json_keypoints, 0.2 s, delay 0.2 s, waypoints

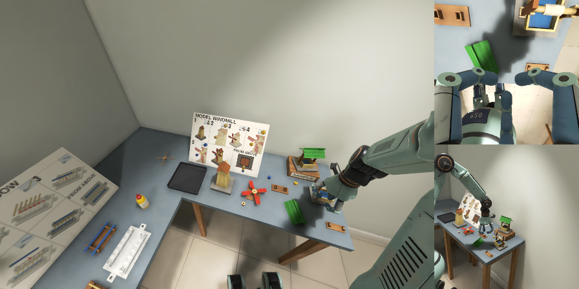R 302 -241 132, 1 0 -100, -72 -69 -1, 28, tips 0 -22 133, 19 11 132, -19 11 132. Base. Camera 57 206 702, 72 -3 -69, -5 -100 0
{"arm": {"points": [300.6, -241.9, 252.1, 319.0, -224.7, 132.4, 284.6, -257.9, 131.9], "thumb": [0.0, -22.2, 132.8], "index": [18.9, 10.9, 132.0], "middle": [-18.8, 10.7, 132.3]}, "base": [0.0, 0.0, 0.000]}

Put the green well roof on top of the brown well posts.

{"arm": {"points": [298.1, -195.4, 229.3, 306.4, -171.6, 109.5, 291.9, -217.9, 109.2], "thumb": [0.0, -22.6, 132.8], "index": [19.3, 10.9, 132.0], "middle": [-18.3, 11.3, 131.8]}, "base": [0.1, 0.4, 0.000]}
